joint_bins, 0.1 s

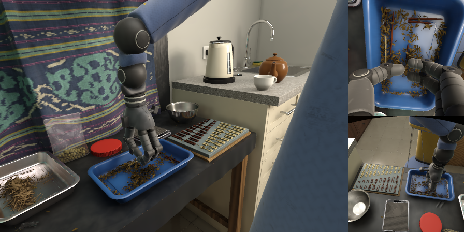R joints 112 3 -117 113 -59 10 -1, 586 144 49, 0 0 -100, -95 -31 0, 4, tips 0 -14 159, 15 12 161, -15 13 160. Torso joints 566. Base. Camera 49 311 385, 83 -45 -34, -49 -87 -4

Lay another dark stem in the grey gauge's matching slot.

127 129 129 128 128 128 133 7 128 128 128 128 128 128 128 128 128 128 128 128 128
